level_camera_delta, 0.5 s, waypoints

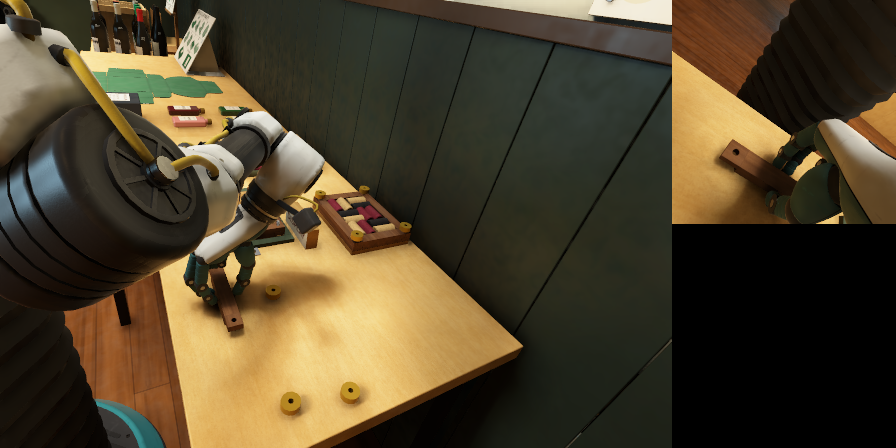R -113 407 413, 1 100 0, -89 1 -45, 24, tips 15 27 125, 23 66 126, 7 67 125, -10 40 66, -22 39 60. Base. Camera 430, 8 53 84, 99 -15 0

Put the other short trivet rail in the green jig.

R500500500500500500480t500508498i500493499m500494500r500500500l501500498 B500500500
